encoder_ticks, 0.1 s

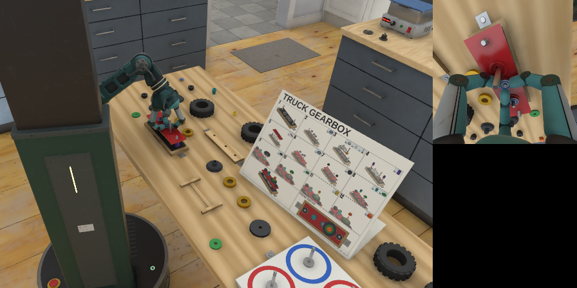R joints 81 -8 130 -24 -89 -148, 78 -288 51, 0 -2 -100, 50 86 -2, 16, tips 0 -16 136, 15 8 136, -14 8 136. Torso joints 677. Base. Camera -987 -190 836, 75 -20 -63, -22 -98 5
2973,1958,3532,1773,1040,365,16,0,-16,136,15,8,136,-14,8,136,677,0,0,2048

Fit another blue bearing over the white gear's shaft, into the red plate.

2974,1955,3504,1775,1059,374,1,0,4,120,-13,-8,109,13,-8,109,676,0,0,2048
